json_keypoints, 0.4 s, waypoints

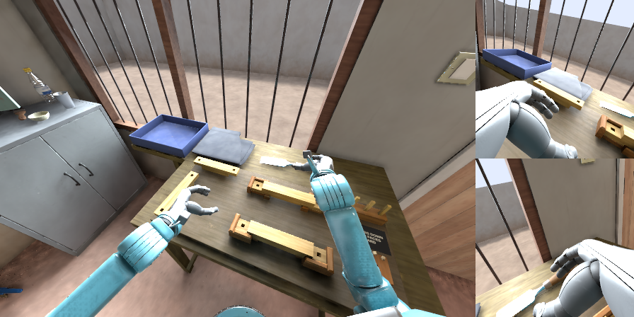R 506 -300 187, 79 22 -58, 27 -96 0, 56, tips 15 11 124, 21 82 125, 4 82 126. L 442 34 128, 27 -77 -58, -94 -33 1, 60, tips 15 -9 124, 21 -84 125, 4 -84 126. Base. Head -9 43. Camera 147 -12 577, 72 -11 -68, -15 -99 0
{"right": {"points": [411.7, -326.1, 256.1, 496.1, -263.4, 186.9, 516.3, -336.8, 186.9], "thumb": [15.0, 11.1, 124.2], "index": [21.0, 82.4, 125.0], "middle": [4.0, 82.2, 125.5]}, "left": {"points": [409.7, 126.8, 196.9, 404.2, 20.9, 128.0, 479.7, 47.5, 127.5], "thumb": [15.4, -9.1, 124.5], "index": [20.9, -84.4, 125.5], "middle": [3.9, -83.9, 125.7]}, "base": [0.0, 0.0, 0.000], "head": [-0.151, 0.749]}

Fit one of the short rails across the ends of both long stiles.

{"right": {"points": [411.8, -326.0, 255.9, 496.3, -263.4, 186.7, 516.5, -336.7, 186.7], "thumb": [15.0, 10.4, 124.1], "index": [21.0, 82.5, 125.0], "middle": [3.9, 82.8, 125.5]}, "left": {"points": [432.6, 204.4, 193.0, 475.9, 107.8, 123.7, 531.3, 165.7, 123.9], "thumb": [15.4, -8.9, 124.5], "index": [20.8, -84.6, 125.5], "middle": [3.9, -84.1, 125.7]}}
